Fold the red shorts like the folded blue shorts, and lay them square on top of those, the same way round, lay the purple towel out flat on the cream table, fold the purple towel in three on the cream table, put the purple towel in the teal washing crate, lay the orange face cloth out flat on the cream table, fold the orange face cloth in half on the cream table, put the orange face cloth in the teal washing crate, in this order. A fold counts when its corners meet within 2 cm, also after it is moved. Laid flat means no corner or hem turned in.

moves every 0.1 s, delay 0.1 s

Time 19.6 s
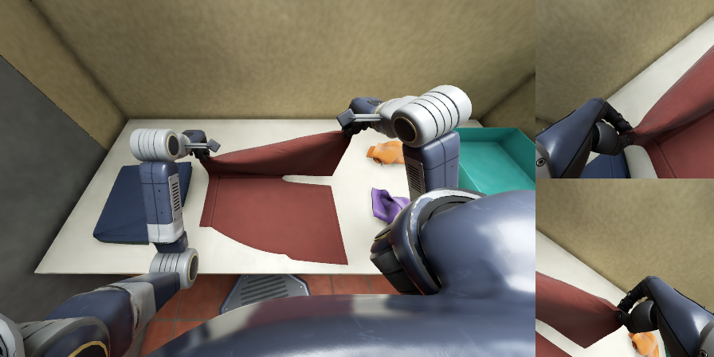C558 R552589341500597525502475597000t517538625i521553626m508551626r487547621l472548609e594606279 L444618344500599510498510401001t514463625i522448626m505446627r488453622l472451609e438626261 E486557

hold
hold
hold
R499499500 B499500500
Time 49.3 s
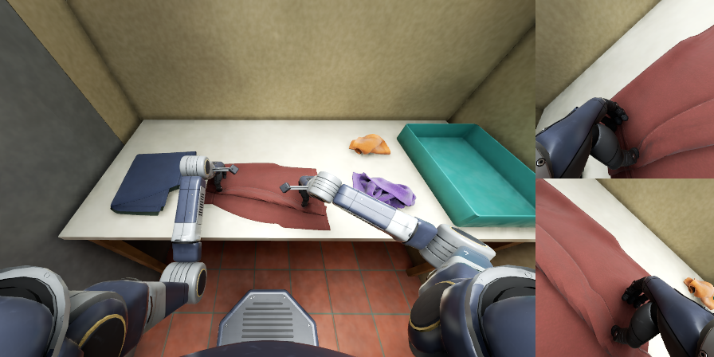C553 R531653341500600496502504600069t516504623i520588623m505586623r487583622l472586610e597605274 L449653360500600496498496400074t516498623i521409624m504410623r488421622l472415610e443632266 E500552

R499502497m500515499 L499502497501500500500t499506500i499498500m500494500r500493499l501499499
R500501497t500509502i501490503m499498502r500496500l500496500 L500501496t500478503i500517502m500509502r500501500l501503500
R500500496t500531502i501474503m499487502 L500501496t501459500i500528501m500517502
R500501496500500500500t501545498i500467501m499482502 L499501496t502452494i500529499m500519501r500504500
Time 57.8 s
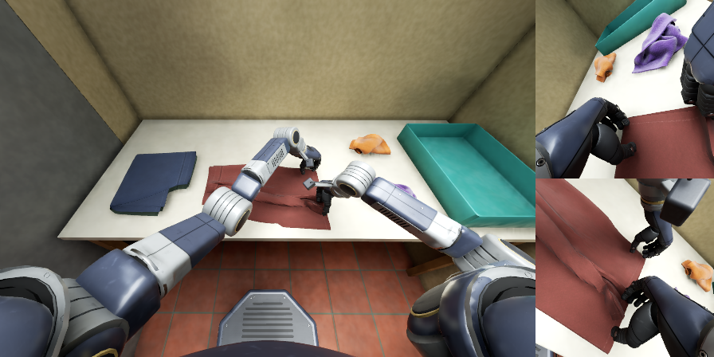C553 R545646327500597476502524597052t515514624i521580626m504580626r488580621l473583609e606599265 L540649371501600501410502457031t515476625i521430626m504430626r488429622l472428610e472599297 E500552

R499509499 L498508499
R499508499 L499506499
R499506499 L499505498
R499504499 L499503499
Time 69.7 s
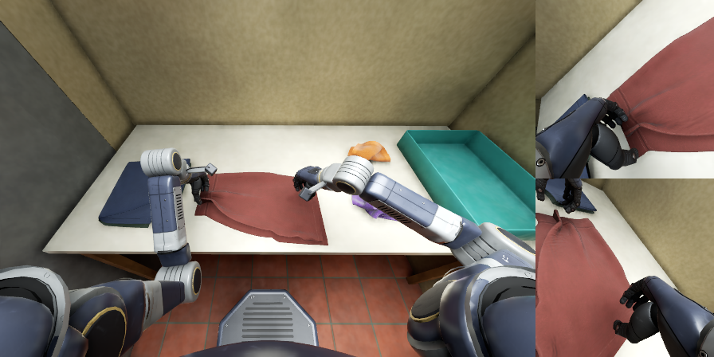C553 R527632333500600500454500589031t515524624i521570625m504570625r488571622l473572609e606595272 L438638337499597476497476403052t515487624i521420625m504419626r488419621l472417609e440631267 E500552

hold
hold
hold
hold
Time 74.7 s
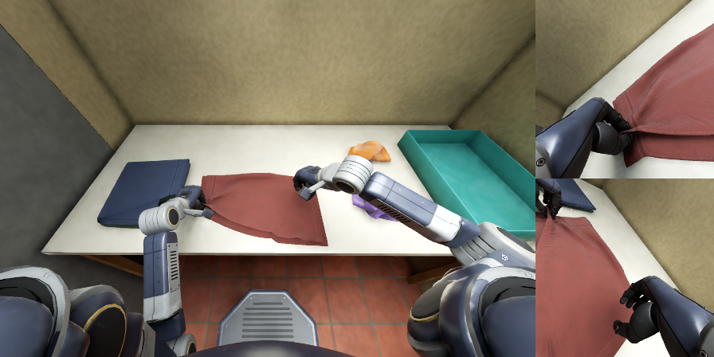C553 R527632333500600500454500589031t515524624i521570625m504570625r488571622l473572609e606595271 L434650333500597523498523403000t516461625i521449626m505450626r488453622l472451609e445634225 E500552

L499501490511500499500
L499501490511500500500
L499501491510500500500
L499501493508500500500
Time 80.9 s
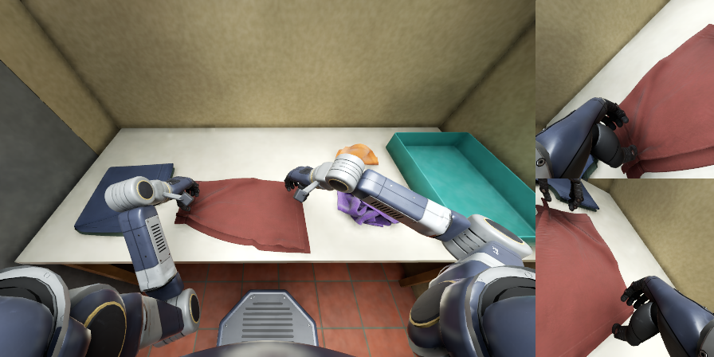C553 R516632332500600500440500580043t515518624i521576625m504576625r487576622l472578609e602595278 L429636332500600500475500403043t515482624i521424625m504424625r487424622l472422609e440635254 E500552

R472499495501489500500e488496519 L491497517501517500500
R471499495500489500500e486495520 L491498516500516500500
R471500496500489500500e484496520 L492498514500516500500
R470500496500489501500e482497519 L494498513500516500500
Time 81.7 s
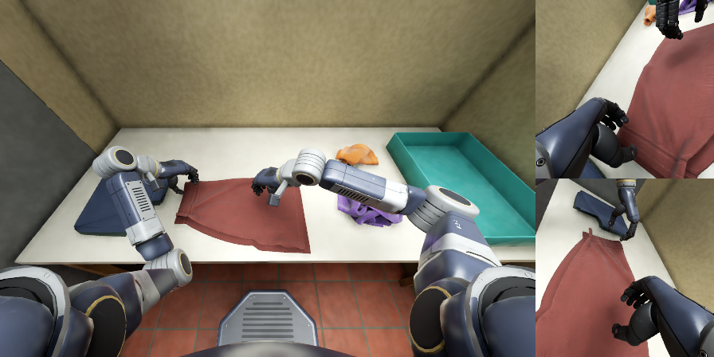C553 R489632329500600500416500555043t515518624i521576625m504576625r487576622l472578609e586592295 L424635346500600500431500428043t515482624i521424625m504424625r487424622l472422609e431627274 E500552

R462500496500489500500e471494520 L499500510500516500500
R459501496501488501500e467494519 L500500510500516500500
R456502496501488501500e463496517 L500501509500516500500
R454503495500489501500e459497515 L500501509500516500500
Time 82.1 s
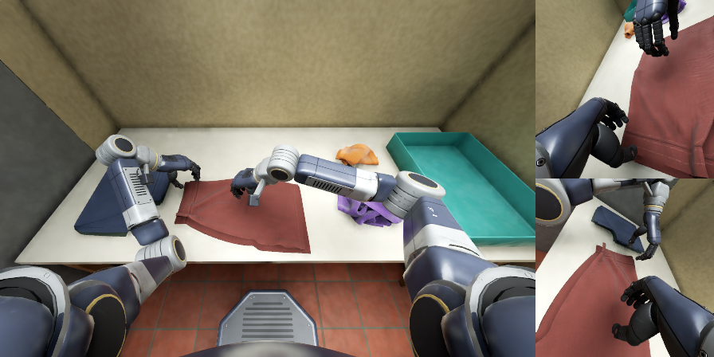C553 R474632328500600500409500541043t515518624i521576625m504576625r487576622l472578609e572589304 L424636350500600500416500445043t515482624i521424625m504424625r487424622l472422609e427622281 E500552

R453504495500489500500e456496513 L500501509500516500500
R453504496500489500500e454496510 L500501509501516500500
R454504496500489501500e456497506 L500502508501516500500
R457504496501489501500 L501503506500516500500
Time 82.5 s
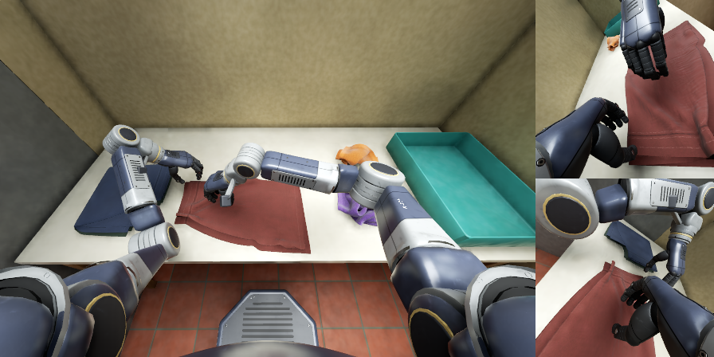C553 R452634327501600499403501524043t515518624i521576625m504576625r487576622l472578609e552587309 L423637354500600500405500468043t515482624i521424625m504424625r487424622l472422609e424616287 E500552

R461505497501489501500 L501503505500516500500
R465506497500489501500 L501502504500516500500
R471506498500490501500 L501503502500514500500
R477506498501492501500 L501504500500512500500
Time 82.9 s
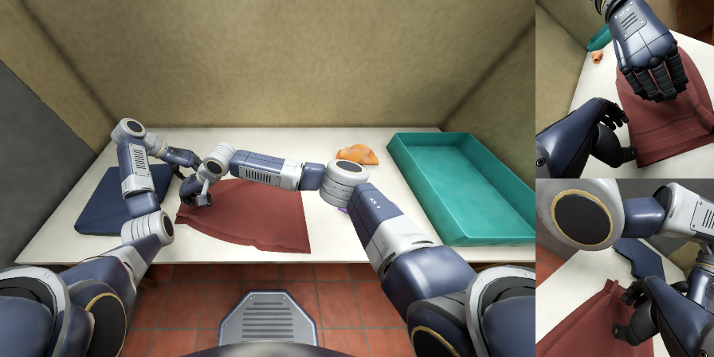C553 R435637326500600499400500507043t515518624i521576625m504576625r487576622l472578609e535587307 L424639357500600500400500492043t515482624i521424625m504424625r487424622l472422609e421610292 E500552

R482507499501495500500 L501505499500507500500
R484508499 L501506499
R488508499 L501508499
R491508499 L501508499
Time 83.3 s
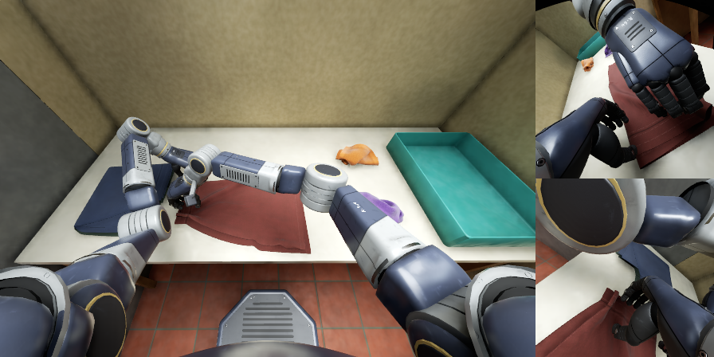C553 R426641326501600500400501501043t515518624i521576625m504576625r487576622l472578609e526587305 L424642357500600499400501501043t515482624i521424625m504424625r487424622l472422609e421610293 E500552

R494507499 L501507499
R497506499 L501506499
R498504499 L501504499
R499503499e499498499 L501502499
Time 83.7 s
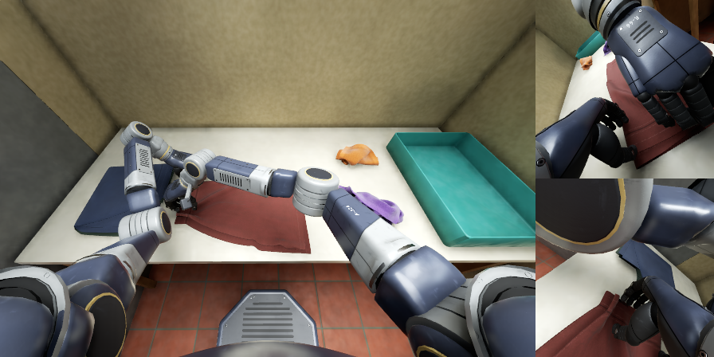C553 R424644326501600500400501501043t515518624i521576625m504576625r487576622l472578609e523588304 L424645357500600499400500501043t515482624i521424625m504424625r487424622l472422609e421610292 E500552

hold
hold
hold
hold
hold
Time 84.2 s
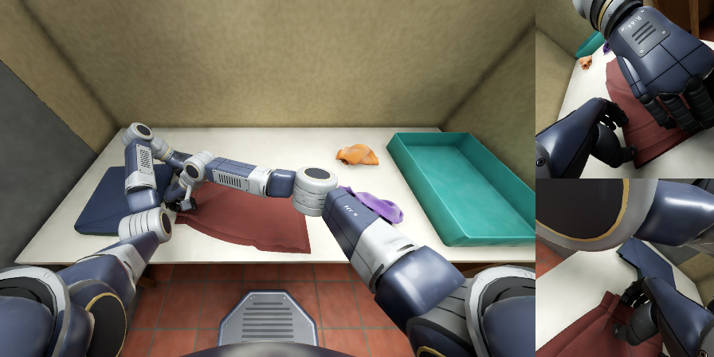C553 R423645326500600500400500501043t515518624i521576625m504576625r487576622l472578609e523588304 L424645357500600499400500501043t515482624i521424625m504424625r487424622l472422609e421610292 E500552

R502499499 L502499498
hold
R502499499 L502499499
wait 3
R501501499 L502500498
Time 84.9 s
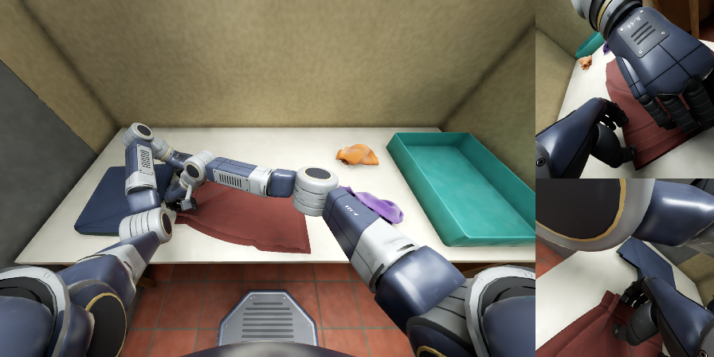C553 R424645326500600500400500501043t515518624i521576625m504576625r487576622l472578609e523588304 L424646357500600499400500501043t515482624i521424625m504424625r487424622l472422609e421611292 E500552

R502502500 L502502498
R502504501 L503504498
R502506501 L503506498
R501508500 L503507498
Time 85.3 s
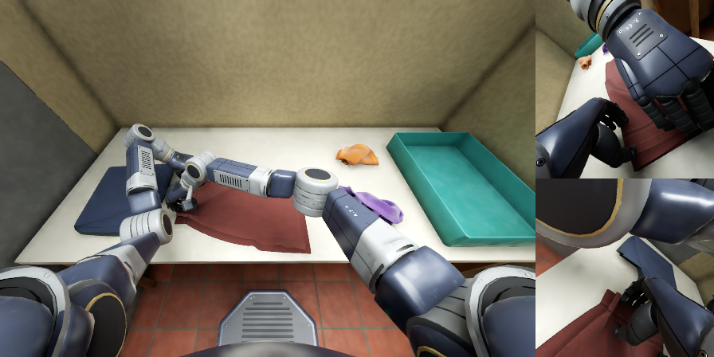C553 R424646327501600500400501501043t515518624i521576625m504576625r487576622l472578609e523589303 L425647357500600499400500501043t515482624i521424625m504424625r487424622l472422609e422612291 E500552

R501508500 L503508499
R501508498 L502508499
R501508496 L502507498
R501507495 L501506499
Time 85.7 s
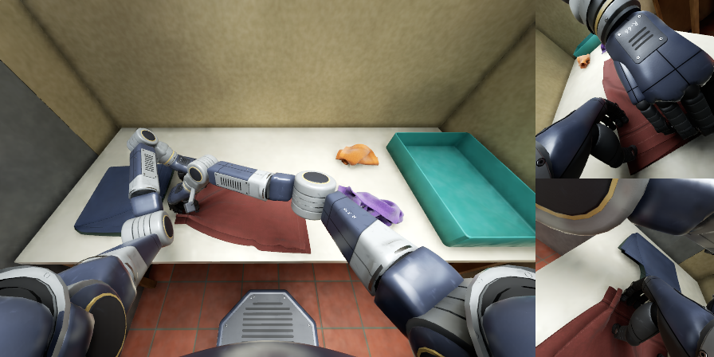C553 R424650327500600500400500501043t515518624i521576625m504576625r487576622l472578609e522591302 L425651356500600499400500501043t515482624i521424625m504424625r487424622l472422609e422613290 E500552

R501505495 L501504499
R501504495 L501503499
R502504496 L501503499
R502503496
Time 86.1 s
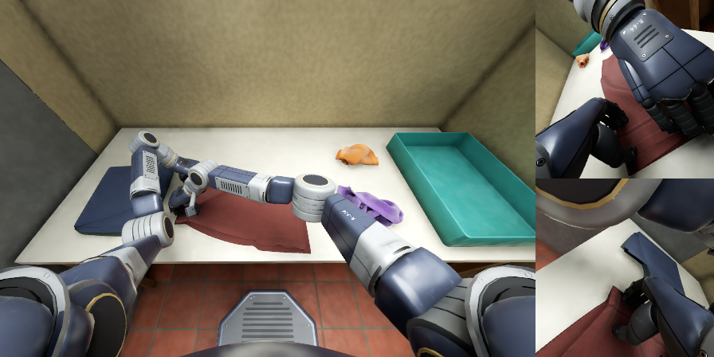C553 R424652326500600501400500501042t515518624i521575625m504575625r487576622l472578609e522592302 L425653357500600500400500501043t515482624i521424625m504424625r488424622l472422609e422613291 E500552

hold
hold
R501503497499500500500i500500501 L500502499500500499500
R502503497499500501500 L500502499500500497500
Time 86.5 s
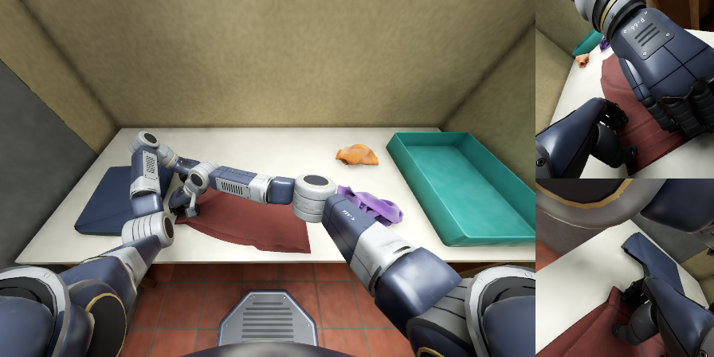C553 R424652326499600500400499502042t515518624i521575625m504575625r487576622l472578609e523592302 L425653357501600500400501501043t515482624i521424625m504424625r488424621l472422609e422613291 E500552

R502502497
Ri501501500m501501501
hold
Lt500501501
Ri501501500
Rt501504500i500496500m500496501r500496500l500495500 Lt500496500i500503500m500504500r500504500l501504500
R503503498t500505500i500495500m500495500r500495500l500494500 L502503499t500495500i500504500r500505500l501505500
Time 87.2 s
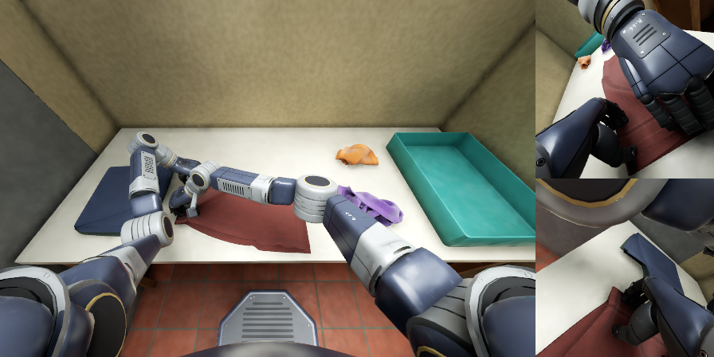C553 R424652326498600500400498502042t515518624i521575626m504575625r487576622l472578609e523592302 L425652357503600500400503501042t515482625i521424625m504425625r487424622l472422609e422613291 E500552

R504503498t500505500i500495500m500495500r500495500 L503503499m500505500r500505500
R505503498t500505500i500494500m500494500r500495500l500495500 L505502499t499495500i500504500m500505500r500505500l500504500
R506503498t500504500i500494500m500495500r500495500l500495500 L505503499t499494499i500504500m500505500r500505500l500504500
R506503498t500505500i500494500m500495500r500495500l500495500 L505503499500501499500i500504500m500505500r500505500l500504500
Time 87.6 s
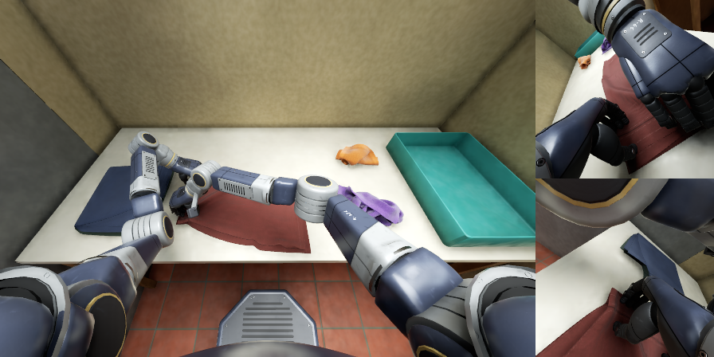C553 R424652326498600500400498502032t515523625i521570626m504570625r488569622l472571609e525593303 L426652357503600500400503501035t516479625i521429625m504430625r487430622l473428609e423613291 E500552

R505503499t500505500i500494500m500494500r500495500l500495500 Lt499494499i500504500m500505500r500505500l500505500
R505503499t500505500i500493500r500495500l500495500 L504502499500500499500t499496500i500504500m500505500r500505500l500505500
R506503499t500506500i500492500m500494500r500495500l500495500 L505502499t499496500i500504500m500505500r500505500l500505500
R506503499t501506499i500492499m500494499r500495500l500495500 L505502499t499498500i500504500m500505500r500506500l500505500
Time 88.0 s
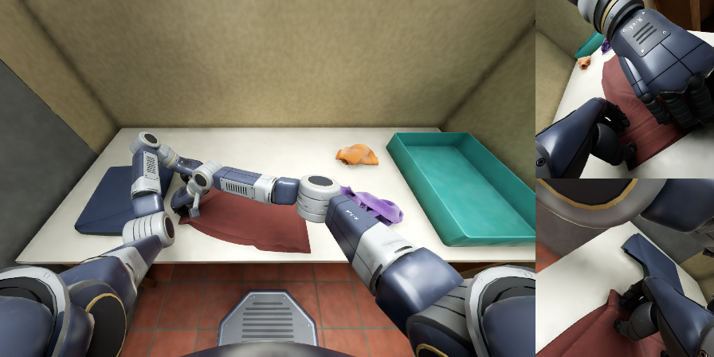C553 R426652326498600500400498502022t514527625i521564626m504565626r488563622l472564609e526593303 L427652357503600500400503501028t516477624i521434625m504435625r487436622l473434609e423613291 E500552

R506503499t501506500i500491499m500494500r500495500l500495500 L505503499t499500500i500504500m500505500r500506500l500505500
R506503499t501506500i500491499m500494500r500495500l500495500 L505503500i500504501m500506500r500506500l500505500
R506503499500500500500t500505500i500492499m500495500r500495500l500495500 L505503499i500504500m500506499r500506499l500505500
R506503499t500507499i500492499m500494499r500495500l500495500 L505503499500500498500i500505500m500506500r500507499l500505500
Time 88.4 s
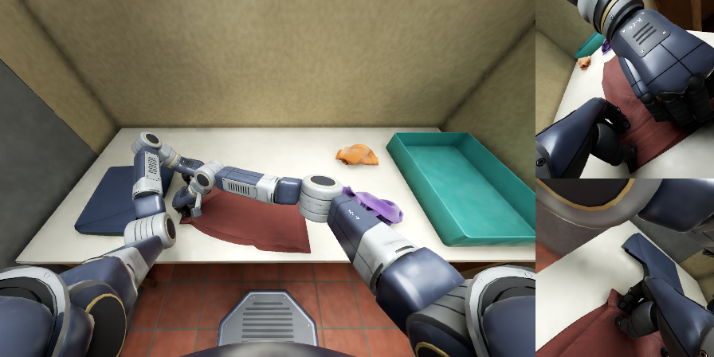C553 R427652326498600500400498502011t515532625i521557626m504559626r487557622l472558609e528594303 L429652357503600500400503501026t516480625i521438626m504441626r487442622l472440609e424614290 E500552

R506503499t500507499i500492498m500494499r500495500l501495500 Li500507499m500506499r500506499l500505500
Rt501507499m500494499r500494500l501495500 L503503499m500506500r500505500l500506500
Rt501503500i500497499m501494500r500494500l500495500 Li500506500m500507499r500505500l500506500
Rt501503499m501493499r500494499l500496500 Li500505500m500507499r500505500l500505500
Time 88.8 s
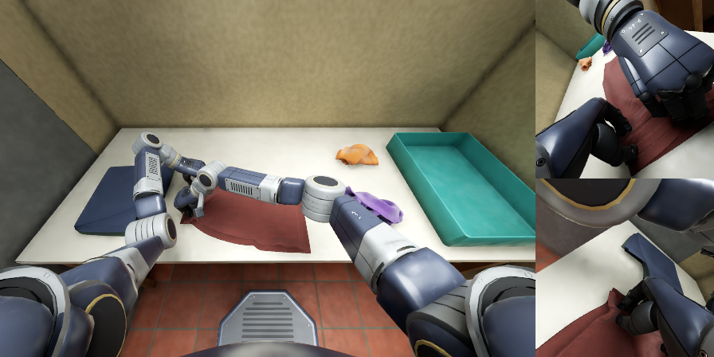C553 R428652326497600500400497502005t514534625i521553626m503555626r487552622l473552609e529594303 L429652357504600500400504501022t516481625i521445625m504445626r487448622l472447610e424614290 E500552

Rt502511497i500494498m501496498 Li500505500m500503499
Rt503526491i499486495m500493496 Li500506499
R503504498t505539482i498479491m501490494 Lt499486498m500503498
Rt506542478i497477489m501488494 Lt501471493i499511495m500508496
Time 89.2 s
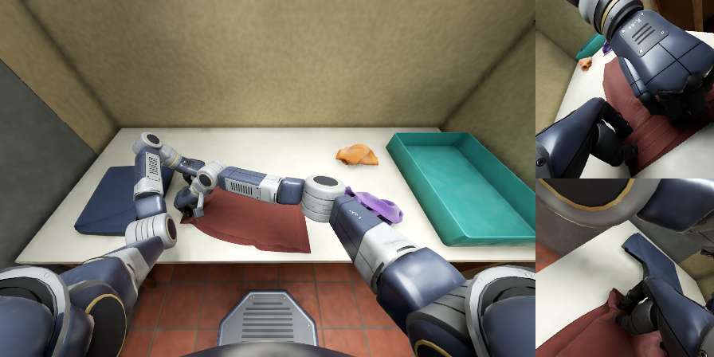C553 R428652326497600500400497502002t514536625i522553626m504554626r487549622l472549609e529594303 L430652357504600500400504501016t516480625i521450626m504448626r487453622l472451610e424614290 E500552

Ri497476488m501487493 Lt503459485i498518491m501513494
Lt503460482i498520489m501513494
Li498519490
Li498520490m501511495
